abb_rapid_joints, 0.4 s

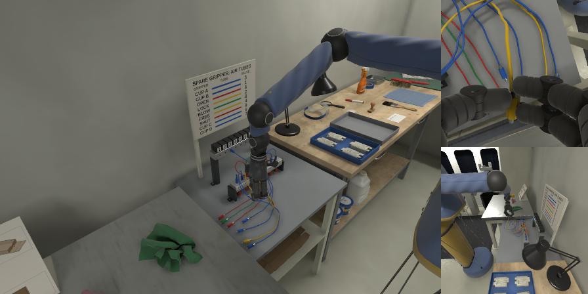R joints 93 12 -113 100 -65 -2 31, 683 68 184, 1 6 -100, -83 55 2, 1, tips 0 -14 159, 15 7 161, -15 12 161. Torso joints 940. Base. Camera 176 685 941, 63 -55 -54, -69 -72 -7
MoveAbsJ [92.7,12.4,-113.5,100.3,-64.6,-2.1,30.7], vmax, fine, tool0;
g_MoveTo 1.0;
Set_thumb [0.0,-14.2,158.8];
Set_index [15.2,6.7,160.8];
Set_middle [-15.2,11.9,160.7];
Set_torso [940.3];
Set_base [0.0,0.0,0.0];

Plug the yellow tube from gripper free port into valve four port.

MoveAbsJ [95.8,19.5,-109.7,98.3,-66.6,3.4,45.9], vmax, fine, tool0;
g_MoveTo 0.0;
Set_thumb [0.0,-1.8,151.3];
Set_index [15.2,-4.4,153.7];
Set_middle [-15.2,0.4,154.2];
Set_torso [936.3];
